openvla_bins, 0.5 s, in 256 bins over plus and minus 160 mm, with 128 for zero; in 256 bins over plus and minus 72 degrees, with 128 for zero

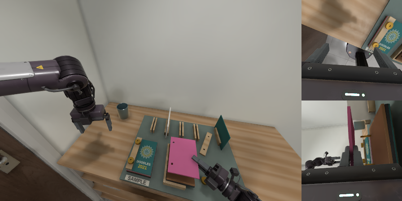R 204 275 509, -67 -44 60, 0 81 59, 7. L -244 128 489, 0 80 60, 99 -6 9, 110. Base. Camera 658, 0 -80 -60

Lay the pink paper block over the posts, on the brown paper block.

127 137 131 128 128 128 1 128 128 128 128 128 128 255 128 128 128
